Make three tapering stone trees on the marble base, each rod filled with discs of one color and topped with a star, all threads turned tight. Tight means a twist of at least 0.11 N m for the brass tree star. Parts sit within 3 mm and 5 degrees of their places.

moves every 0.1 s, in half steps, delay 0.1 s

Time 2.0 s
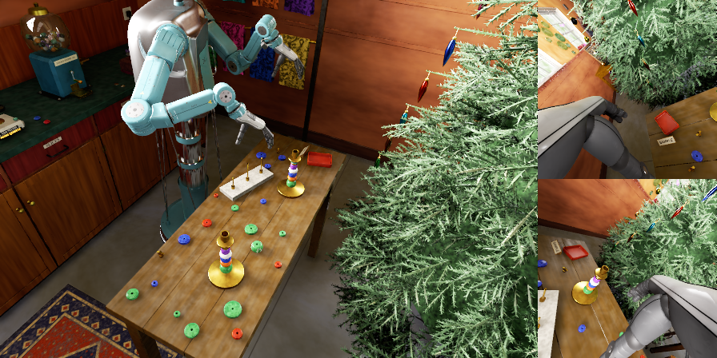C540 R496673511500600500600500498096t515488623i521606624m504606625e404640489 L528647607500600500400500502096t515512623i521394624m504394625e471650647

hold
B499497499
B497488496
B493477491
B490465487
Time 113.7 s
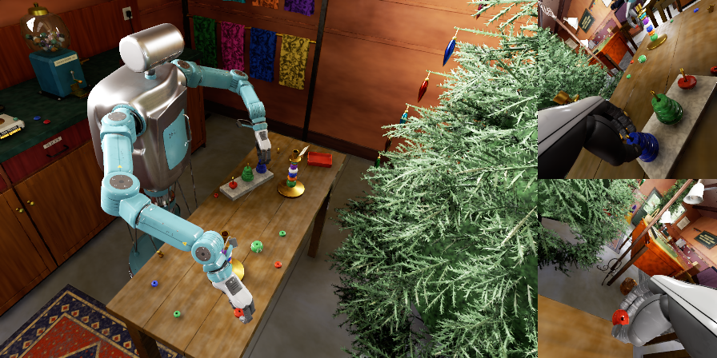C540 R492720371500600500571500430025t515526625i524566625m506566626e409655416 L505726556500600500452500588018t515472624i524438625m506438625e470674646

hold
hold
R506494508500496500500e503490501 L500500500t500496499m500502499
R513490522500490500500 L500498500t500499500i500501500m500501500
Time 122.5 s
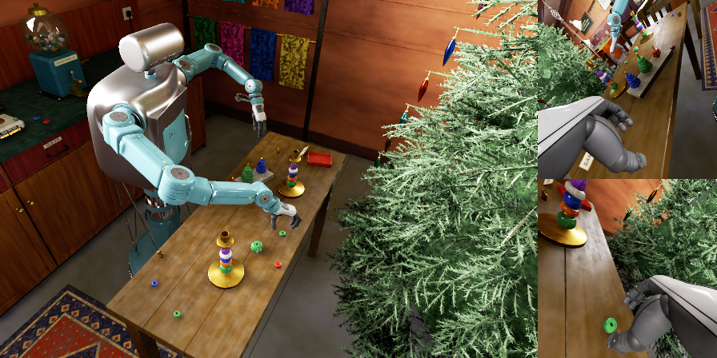C540 R528738468500600500597500523055t515512625i523581625m506582626e441665438 L499724614500600500455500589050t515486625i524421625m506421625e436655676

R500508500
hold
R501502502
hold
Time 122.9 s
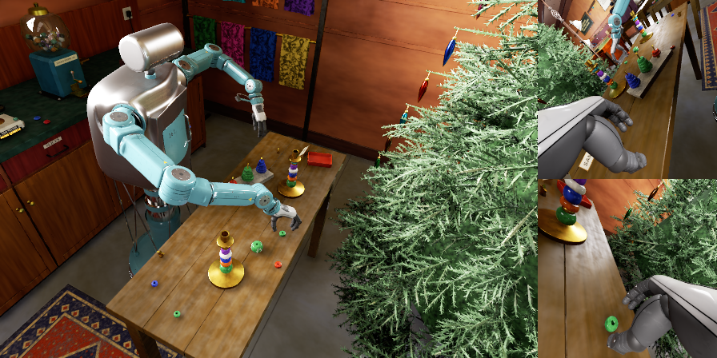C540 R528739468500600499597500524055t515512625i523581625m506582626e441666438 L499724613500600500455500589050t515486625i524421625m506421625e436655676

hold
hold
R500508500t500506499i500495500m500494499
R498516501t500511499i500489500m500488499
R498528501t500512500i500488500m500487500
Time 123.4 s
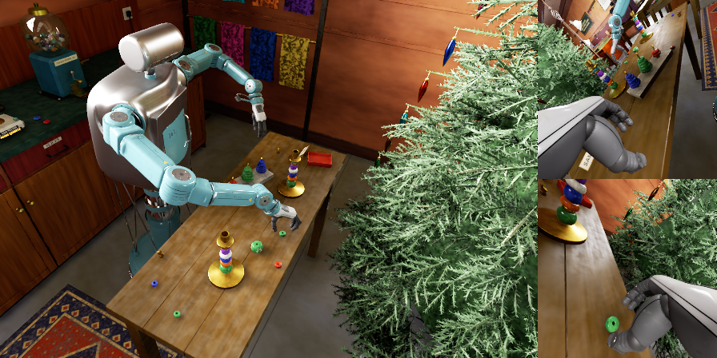C540 R528741468500600499597500524045t515516624i523577625m506577625e441667439 L499724613500600500455500589050t515486625i524421625m506421625e436655676

R499534498t500511500i500488500m500488500
R499532498t500509500i500490500m500493500
R500522500t500508500i500495500m500494500
Rt500503500i500496500m500496500
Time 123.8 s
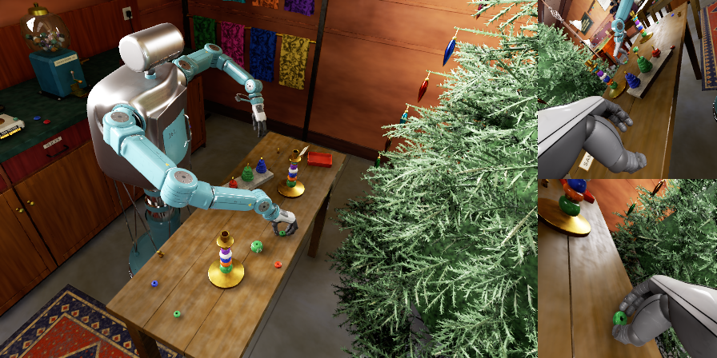C540 R528746468500600500597500524021t515527625i523564626m506564625e442670441 L499724613500600500455500589050t515486625i524421625m506421625e436655676

R498506501t500500499i500499500m500499500
Rt501503499i500497499m500499499
Rt501505499i500497499m500499499
Rt501507499i500497499m500498499
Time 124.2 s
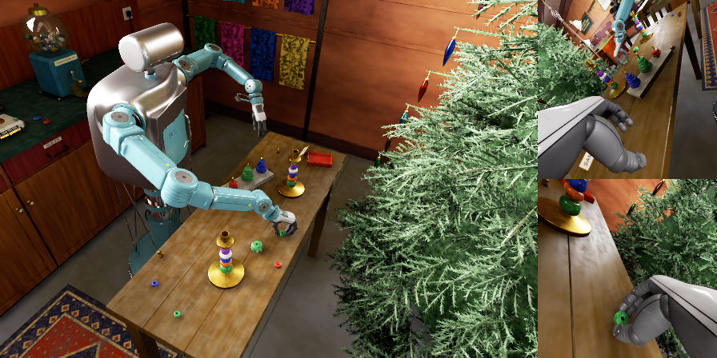C540 R528747468500600500597500524020t515528624i524563625m506563625e442670441 L499724614500600500455500589050t515486625i524421625m506421625e436655676

Rt501506499
Rt501506499i499496499m500498499
R500504500
hold
Rm500498500
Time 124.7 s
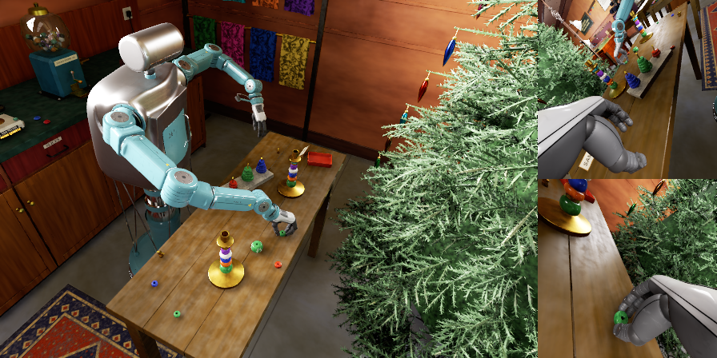C540 R528747468500600500597500524019t514528624i523562625m506562624e442670441 L499724613500600500455500589050t515486625i524421625m506421625e436655676

hold
R500502500
R500490500
R498474501e499478489
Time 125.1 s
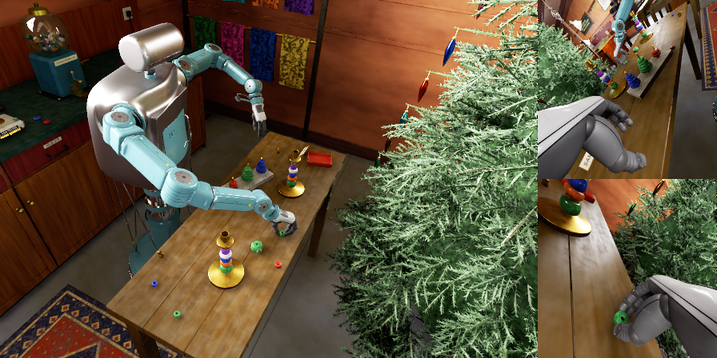C540 R528747468500600499597500524019t515528624i523562625m506562625e442670440 L499724613500600500455500589050t515486625i524421625m506421625e436655676

R492450515t501504499i500497499m500499499
R480436537
R465438569
R451448595t501505499
